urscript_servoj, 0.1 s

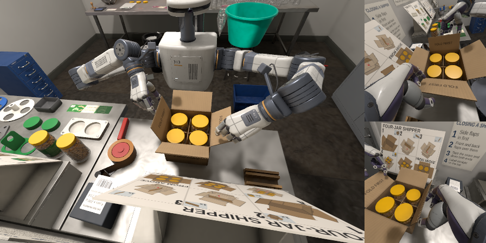R joints 94 44 -58 123 -101 85 -91, 467 -58 206, 0 50 -86, 100 1 0, 32, tips 14 15 124, 15 79 125, 6 43 74, -10 40 66, -22 39 60. L joints 112 49 -92 78 134 -82 -19, 543 199 201, -30 -17 -94, -51 86 0, 39, tips 15 -10 124, 15 -84 125, 6 -44 75, -10 -40 66, -22 -39 60. Torso joints 447. Base. Camera 883 123 635, -63 -14 -76, -16 99 -5
servoj([1.6425, 0.7670, -1.0085, 2.1527, -1.7659, 1.4845, -1.5917]) # right
rq_move(171) # right
set_thumb([0.014, 0.015, 0.124]) # right
set_index([0.015, 0.079, 0.125]) # right
set_middle([0.006, 0.043, 0.074]) # right
set_ring([-0.010, 0.040, 0.066]) # right
set_little([-0.022, 0.039, 0.060]) # right
servoj([1.9630, 0.8575, -1.5989, 1.3683, 2.3372, -1.4255, -0.3326]) # left
rq_move(151) # left
set_thumb([0.015, -0.010, 0.124]) # left
set_index([0.015, -0.084, 0.125]) # left
set_middle([0.006, -0.044, 0.075]) # left
set_ring([-0.010, -0.040, 0.066]) # left
set_little([-0.022, -0.039, 0.060]) # left
set_torso([0.447])
set_base([0.000, 0.000, 0.0000])

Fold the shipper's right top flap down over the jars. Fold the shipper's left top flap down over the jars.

servoj([1.6737, 0.6432, -1.0495, 2.1198, -1.8202, 1.5073, -1.5099]) # right
rq_move(172) # right
set_thumb([0.015, 0.014, 0.125]) # right
set_index([0.015, 0.079, 0.126]) # right
set_middle([0.006, 0.044, 0.074]) # right
servoj([1.9439, 0.8398, -1.6052, 1.4206, 2.3221, -1.3598, -0.2979]) # left
rq_move(150) # left
set_thumb([0.015, -0.009, 0.124]) # left
set_index([0.016, -0.084, 0.125]) # left
set_ring([-0.010, -0.040, 0.067]) # left
set_little([-0.021, -0.040, 0.060]) # left
set_base([0.000, 0.000, 0.0001])
